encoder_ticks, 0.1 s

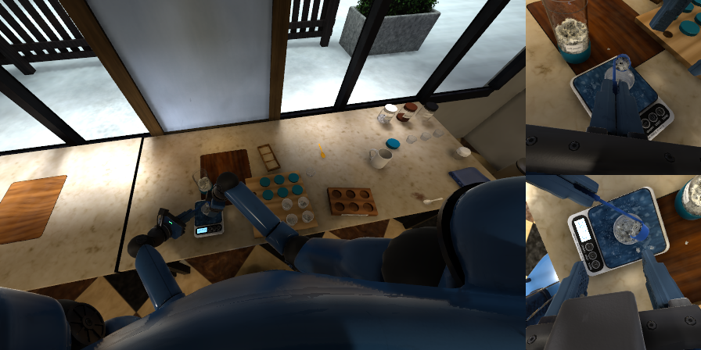R joints -36 15 87 17 -83 -43, 460 139 160, 8 42 -91, 98 -17 0, 66. L joints 32 -12 99 57 -74 93, 456 241 134, 64 -55 -54, -68 -73 -5, 6. Torso joints 770. Base. Head -10 57. Camera 99 -13 923, 53 -10 -84, -18 -98 0
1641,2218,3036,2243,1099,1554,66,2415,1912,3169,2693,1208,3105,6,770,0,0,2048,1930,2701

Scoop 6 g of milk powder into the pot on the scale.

1640,2218,3035,2243,1099,1554,66,2488,1939,3008,2872,1186,2923,0,770,0,0,2048,1930,2700
